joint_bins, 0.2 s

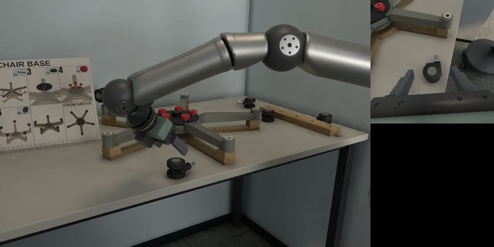R joints -33 71 14 42 -43 103 -39, 593 282 93, -7 -70 -71, -100 9 0, 76. Torso joints 460. Camera 75 974 427, 54 -79 -30, -82 -57 1

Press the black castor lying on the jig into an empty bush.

130 129 127 136 128 120 132 176 128
